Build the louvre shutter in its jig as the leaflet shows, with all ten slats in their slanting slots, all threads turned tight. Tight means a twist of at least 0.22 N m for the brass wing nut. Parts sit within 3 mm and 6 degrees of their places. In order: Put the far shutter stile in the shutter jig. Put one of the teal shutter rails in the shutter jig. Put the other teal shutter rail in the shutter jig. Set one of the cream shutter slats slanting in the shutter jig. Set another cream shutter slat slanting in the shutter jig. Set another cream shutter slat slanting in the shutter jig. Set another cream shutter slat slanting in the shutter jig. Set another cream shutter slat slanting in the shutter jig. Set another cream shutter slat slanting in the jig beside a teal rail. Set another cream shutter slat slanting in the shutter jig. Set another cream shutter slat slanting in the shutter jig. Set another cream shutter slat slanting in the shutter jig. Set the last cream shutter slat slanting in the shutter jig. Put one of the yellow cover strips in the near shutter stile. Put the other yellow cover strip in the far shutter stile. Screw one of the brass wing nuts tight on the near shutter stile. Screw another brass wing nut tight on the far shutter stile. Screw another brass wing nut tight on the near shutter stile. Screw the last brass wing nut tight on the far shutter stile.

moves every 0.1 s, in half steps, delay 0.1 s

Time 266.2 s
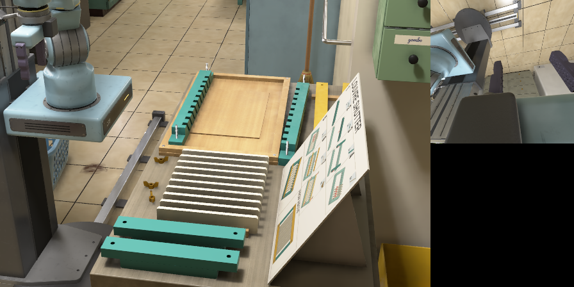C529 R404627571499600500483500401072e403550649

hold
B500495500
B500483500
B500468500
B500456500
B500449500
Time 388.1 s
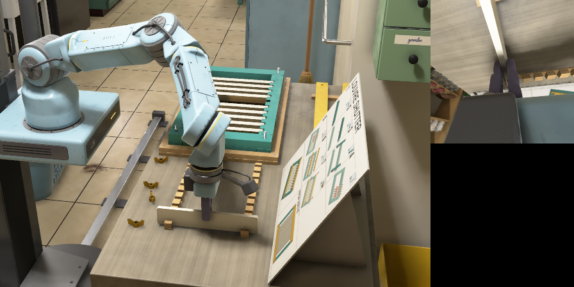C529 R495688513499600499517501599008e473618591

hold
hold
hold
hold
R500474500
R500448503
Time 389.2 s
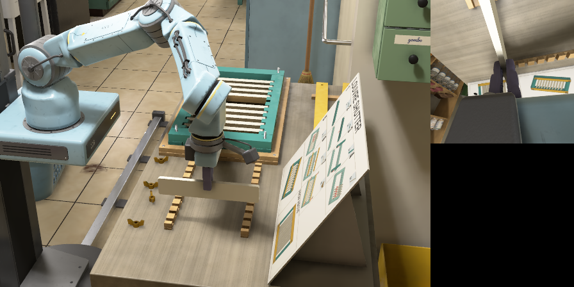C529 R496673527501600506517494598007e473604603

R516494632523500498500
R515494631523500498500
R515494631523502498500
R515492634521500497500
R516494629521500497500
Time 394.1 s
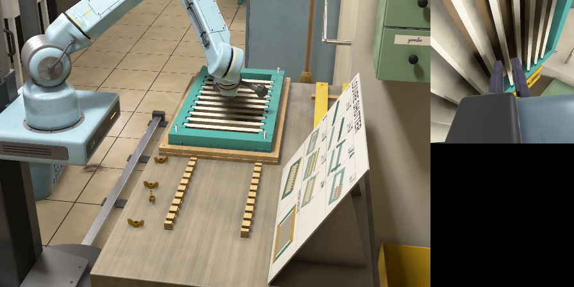C529 R512679646510578562510437577021e466587664

R533486489481438455500
R540494496479426448500
R541498500478420447500e502498490
R541498500477418448500
R541500500476418451500
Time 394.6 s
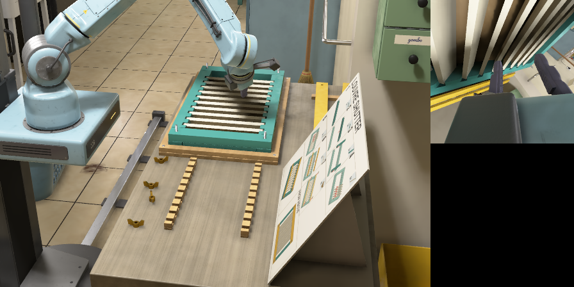C529 R522676644509584553436464568050e466585660

R543498499478416452500
R543498499478414455500
R541498500478414458500
R541498500477412461500
R541498500479412465500e512512489
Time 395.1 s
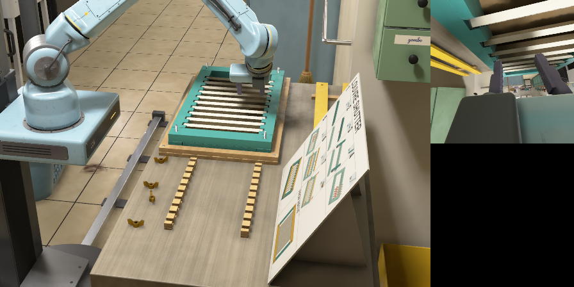C529 R534676644507591541400509497050e468586655

R541498500479410465500e515516489
R541500500480410467500e515516486
R541498497480408470500
R541496497480408472500
R541498500480406475500
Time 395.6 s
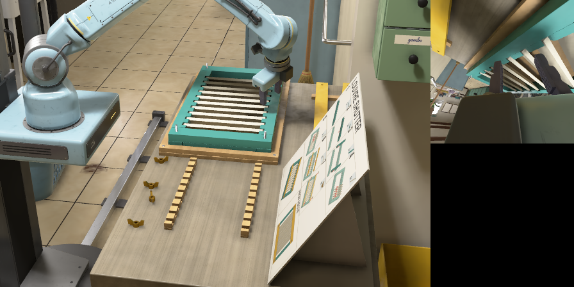C529 R545675644506596528446526420050e472591650

R541498500481406479500
R543498499481404482500
R543498499482406484500
R541498500484406485500
R541498500483404488500
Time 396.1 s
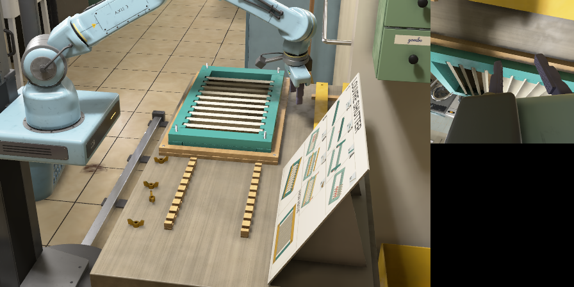C529 R557675643503599515535513407050e479600646

R540498499483404491500
R540502499483404494500
R538520500485412495500
R535540500487422498500
R521552499492452500500
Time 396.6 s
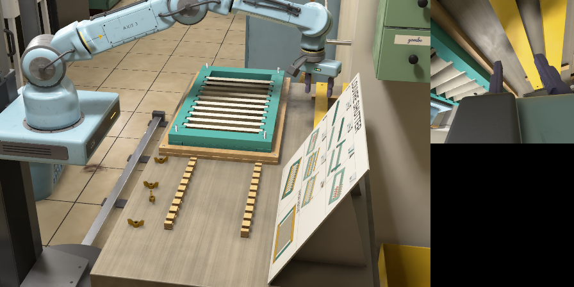C529 R568677643502600501595499468050e486619644

R507552499497482500500
R500530500
hold
R500498500500500500500
R500498500
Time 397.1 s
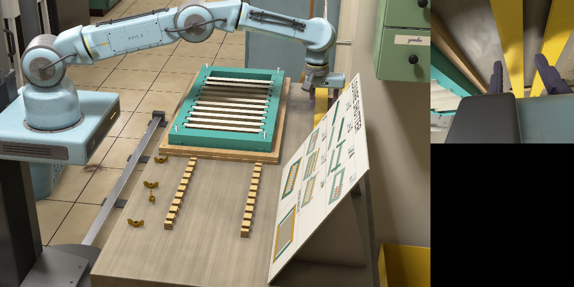C529 R569686643502600499598498483050e488623644

hold
hold
hold
R500516500
R500530500
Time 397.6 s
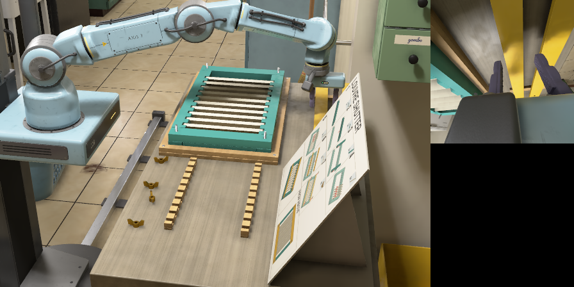C529 R570687643502600499598498483050e488624644

R501534499
R501528499
R503518500
R506510500
hold
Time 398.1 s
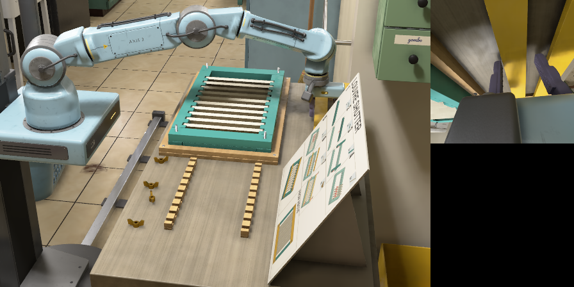C529 R570693643502600499598498483050e489628644

hold
hold
R500500500500500500460
R500500500500500500460
R500500500500500500460
R500500500500500500460
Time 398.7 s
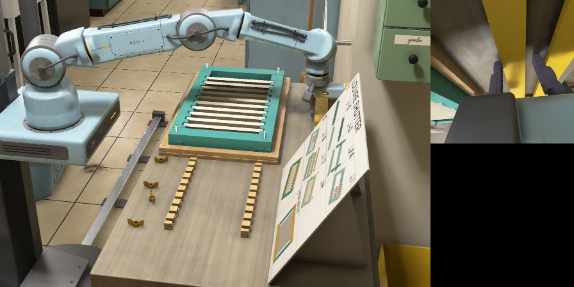C529 R570693643502600499598498483041e489628644

hold
hold
hold
hold
R500480500
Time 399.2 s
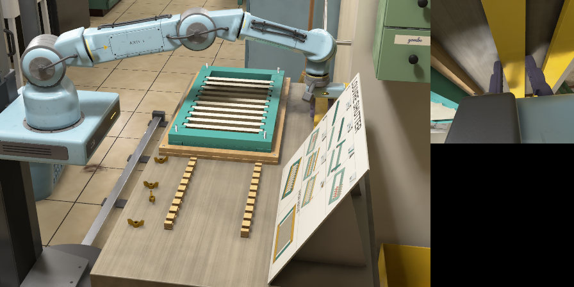C529 R570693643502600499598498483035e489628644

R497458500
R486438502
R469432504e475410515
R453450508
R443474509
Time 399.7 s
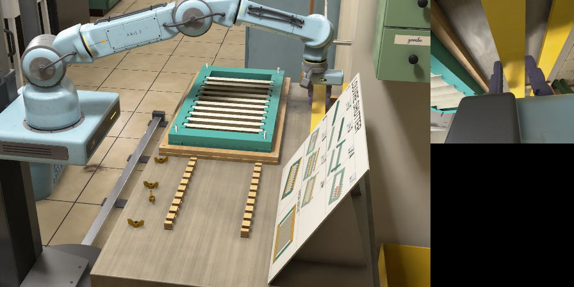C529 R566680644502600499598498483035e483611646

R437486509
R432484511
R419482512
R406482513499500501500
R395480516
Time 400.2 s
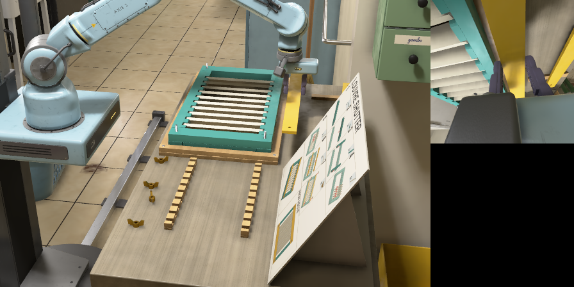C529 R549676646502600499598498483035e473591648

R386480518
R380480518499500501500
R380480518e419430515
R382480517
R380478518499500501500
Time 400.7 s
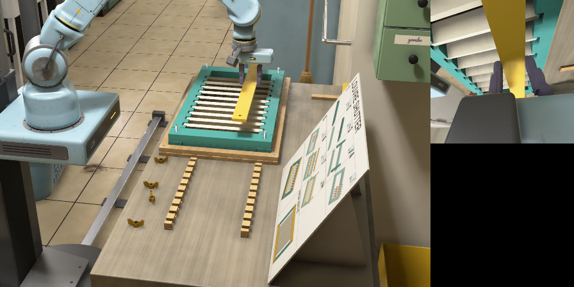C529 R514670652502600498598498483035e447566652

R383478518
R386482518
R402502515
R426526511
R460542510
